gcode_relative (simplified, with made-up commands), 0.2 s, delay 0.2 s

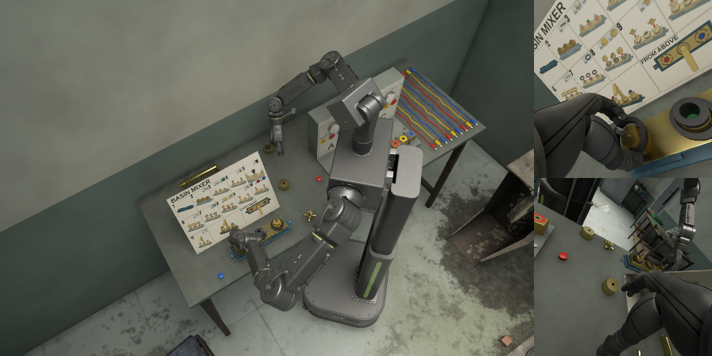R 405 -275 140, 0 0 -100, -27 96 0, 81, tips 12 -7 104, 20 86 105, 5 86 105, -9 34 55, -18 33 50. L 460 193 81, 0 1 -100, -87 49 0, 49, tips 13 -8 105, 20 -69 105, 5 -69 105, -8 -35 47, -18 -35 42. Base. Camera 57 791 1692, 20 -49 -85, -96 -26 -8

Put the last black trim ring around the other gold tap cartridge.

T1 G91 G1 X0.0 Y0.0 Z0.0 A0.0 B0.0 C0.0 S80.3
T2 G91 G1 X0.5 Y0.4 Z-4.4 A0.0 B0.0 C0.0 S34.3
